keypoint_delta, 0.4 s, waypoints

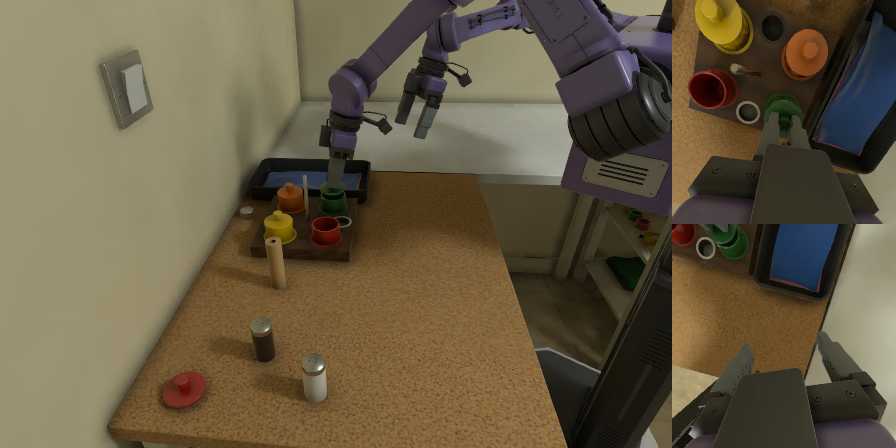R 169 369 986, -30 95 -10, -31 0 95, 92. L -17 433 840, -21 98 -1, -5 0 100, 17. Base. Camera 532, -1 55 84, 100 3 0

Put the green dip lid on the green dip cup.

R500500501 L498510500500500496500500504 B500500499
